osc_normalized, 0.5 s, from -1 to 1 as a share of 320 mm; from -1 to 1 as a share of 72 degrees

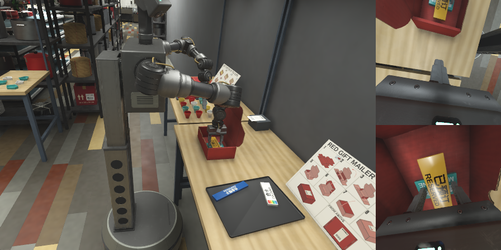R 457 27 29, 1 -1 -100, -100 -3 -1, 62. L 428 266 162, 1 -34 -94, -100 -3 0, 0. Base. Camera 77 -1100 787, 15 86 -48, 99 -14 6

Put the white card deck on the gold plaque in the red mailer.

[0.002, -0.153, 0.300, 0.002, -0.003, -0.007, -0.13, 0.000, 0.000, 0.000, 0.000, 0.000, 0.000, 1.00, 0.000, 0.000, 0.000]
